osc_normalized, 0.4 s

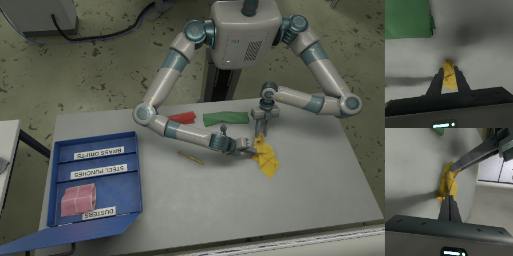R 550 18 950, 1 80 -60, 10 60 79, 2. L 454 86 932, 43 1 -90, -5 100 -1, 33. Base. Camera 939 -376 2045, -45 8 -89, 12 99 4

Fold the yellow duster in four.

[-0.058, -0.153, 0.217, -0.171, 0.249, -0.236, 1.00, -0.016, 0.086, 0.133, -0.103, 0.231, 0.215, 0.44, 0.000, 0.000, 0.000]
